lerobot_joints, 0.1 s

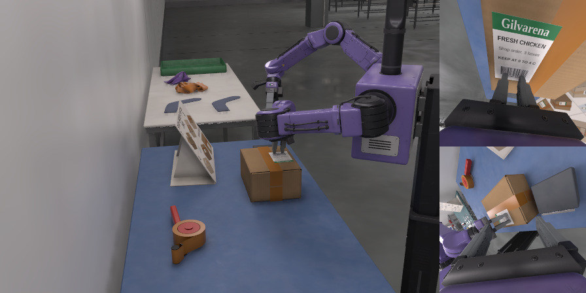R joints 131 18 -4 75 54 -91 168, 551 -267 256, -14 63 -77, 16 -75 -64, 94. L joints 82 9 82 92 -91 -69 48, 470 -134 142, 22 -36 -91, 85 53 0, 22. Torso joints 773. Base. Camera -108 1552 822, 42 -84 -35, -90 -43 -4
{"right_j1.pos": 130.8, "right_j2.pos": 18.4, "right_j3.pos": -4.1, "right_j4.pos": 74.6, "right_j5.pos": 53.7, "right_j6.pos": -90.9, "right_j7.pos": 167.8, "right_grip.pos": 99, "left_j1.pos": 82.0, "left_j2.pos": 9.5, "left_j3.pos": 82.4, "left_j4.pos": 91.6, "left_j5.pos": -91.1, "left_j6.pos": -69.3, "left_j7.pos": 48.2, "left_grip.pos": 24, "t1.pos": 773.0, "forward.pos": 0.0, "left.pos": 0.0, "turn_left.pos": 0.0}

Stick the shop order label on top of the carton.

{"right_j1.pos": 130.3, "right_j2.pos": 18.5, "right_j3.pos": -4.0, "right_j4.pos": 74.1, "right_j5.pos": 53.8, "right_j6.pos": -91.0, "right_j7.pos": 167.8, "right_grip.pos": 100, "left_j1.pos": 82.5, "left_j2.pos": 9.6, "left_j3.pos": 83.3, "left_j4.pos": 91.9, "left_j5.pos": -90.1, "left_j6.pos": -70.6, "left_j7.pos": 48.5, "left_grip.pos": 24, "t1.pos": 773.9, "forward.pos": 0.0, "left.pos": 0.0, "turn_left.pos": 0.0}
